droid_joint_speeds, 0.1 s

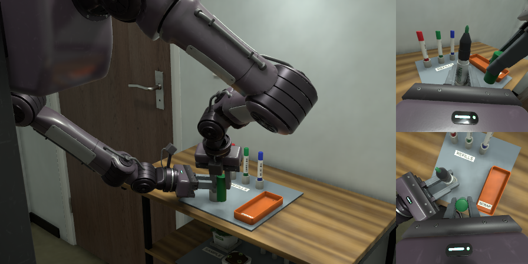R joints 20 53 -57 104 -37 -43 -96, 434 -191 88, 36 11 -93, 28 -96 0, 25. L joints 16 1 -68 46 17 22 -154, 486 -151 57, 67 -72 -17, -73 -68 -1, 23. Torso joints 945. Base. Camera -541 -726 639, 80 50 -34, 52 -85 -1

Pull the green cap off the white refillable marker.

[-0.04, -0.11, -0.14, -0.26, 0.31, 0.10, -0.26, 1.00, 0.00, 0.00, 0.00, 0.00, 0.00, 0.00, 0.00, 1.00, 0.000, 0.000, 0.000, 0.00]
